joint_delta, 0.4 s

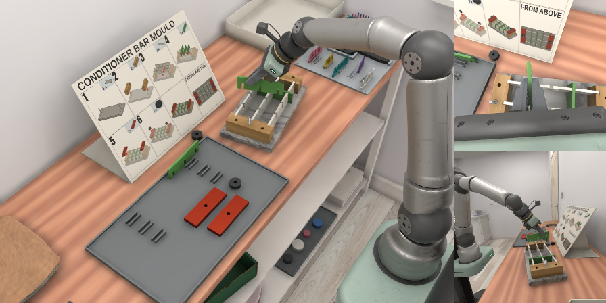R joints 33 16 14 102 36 40 -67, 607 -121 148, 57 25 -79, 39 -92 -1, 5. Torso joints 366. Camera -25 836 1062, 41 -55 -72, -80 -60 0

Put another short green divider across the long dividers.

R502524479531512403540495
